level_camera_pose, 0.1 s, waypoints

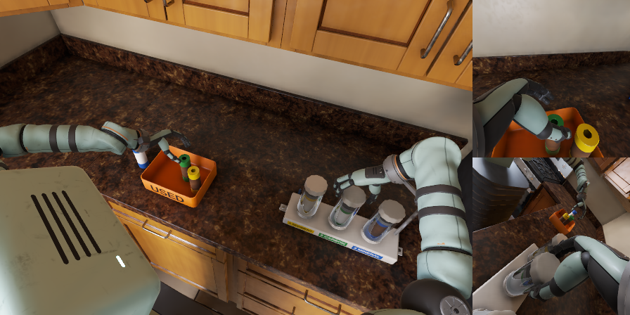R 302 599 374, -1 100 -1, -95 0 30, 64, tips 13 1 105, 18 77 105, 3 78 105. L -159 636 555, 68 70 -20, -27 -1 -96, 56, tips 12 -4 104, 17 -73 105, 3 -74 105. Base. Camera 777, 1 77 64, 100 -1 0
R575650343499600499405500530064t500500500i500500500m500500500 L460659389568570480473499404056t500500500i500500500m500500500 B500500500

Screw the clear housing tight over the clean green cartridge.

R576650344500600499406500533051t500507500i500493500m500493500 Lt500499500
